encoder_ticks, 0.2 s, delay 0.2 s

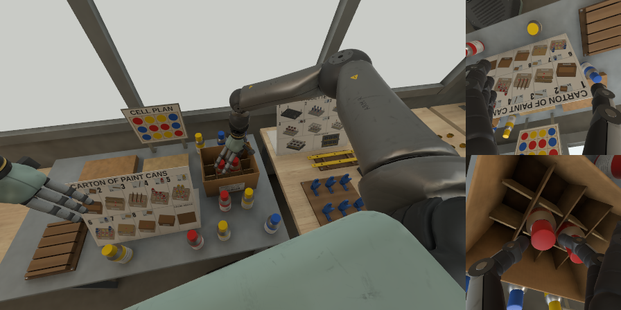R joints 95 28 -125 83 -55 12 29, 575 -196 154, -3 8 -100, -45 89 8, 38, tips 0 -29 145, 23 96 135, 0 27 146, -23 98 133. L joints 135 60 -131 121 -80 18 24, 440 340 375, -1 0 -100, 50 86 -1, 126, tips 0 76 145, 23 -74 147, 0 -74 147, -23 -74 147. Torso joints 865. Base. Camera 127 -24 804, 57 -21 -79, -34 -94 0
3125,2370,625,2987,1423,2185,2380,38,0,-29,145,23,96,135,0,27,146,-23,98,133,3586,2730,561,3423,1143,2257,2327,126,0,76,145,23,-74,147,0,-74,147,-23,-74,147,865,0,0,2048

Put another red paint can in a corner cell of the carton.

3180,2398,659,3105,1373,2167,2424,46,0,-32,145,23,102,129,0,31,146,-23,102,129,3586,2730,561,3423,1143,2257,2327,126,0,76,145,23,-74,147,0,-74,147,-23,-74,147,865,0,0,2048
